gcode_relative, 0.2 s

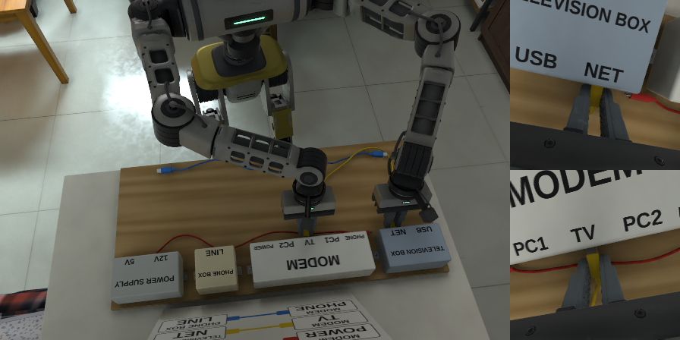R 555 11 53, 25 -4 -97, -16 -99 0, 13. L 596 212 54, 24 -4 -97, -16 -99 0, 13. Base. Camera 863 -178 942, -48 11 -87, 26 96 -2

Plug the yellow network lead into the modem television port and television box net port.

T1 G91 G1 X2.3 Y-0.6 Z0.2 A0.0 B0.0 C0.0 S0.4
T2 G91 G1 X3.4 Y-0.3 Z0.1 A0.0 B0.0 C0.0 S0.3
